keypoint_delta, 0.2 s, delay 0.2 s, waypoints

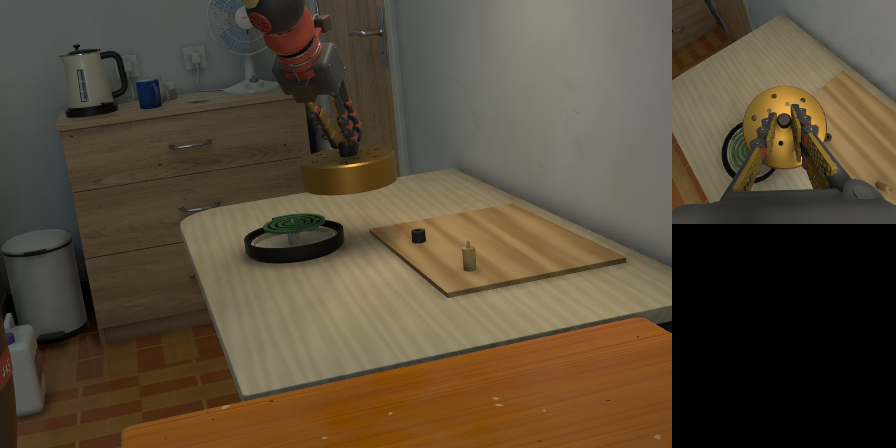R -15 240 1413, 25 79 56, 91 -1 -41, 22. Camera 417, -3 26 96, 99 11 0

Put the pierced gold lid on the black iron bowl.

R414520499512500492472500512
